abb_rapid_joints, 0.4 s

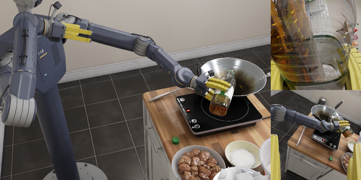R joints 104 40 -39 141 -121 99 17, 380 -67 1442, 58 70 -42, 81 -55 21, 110. L joints 71 23 -75 63 -12 -28 2, 960 140 1117, 97 -24 -3, 0 -10 99, 73. Camera 1099 -1087 2097, -35 71 -62, 91 41 -5
T_ROB_R: MoveAbsJ [103.7,40.1,-38.9,141.4,-121.4,98.6,16.5], vmax, fine, tool0;
T_ROB_R: g_MoveTo 110.1;
T_ROB_L: MoveAbsJ [71.1,23.0,-75.3,62.7,-11.9,-27.7,2.4], vmax, fine, tool0;
T_ROB_L: g_MoveTo 72.5;

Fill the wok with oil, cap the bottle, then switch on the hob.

T_ROB_L: MoveAbsJ [68.7,22.3,-69.6,63.0,-14.9,-26.6,6.4], vmax, fine, tool0;
T_ROB_L: g_MoveTo 63.1;
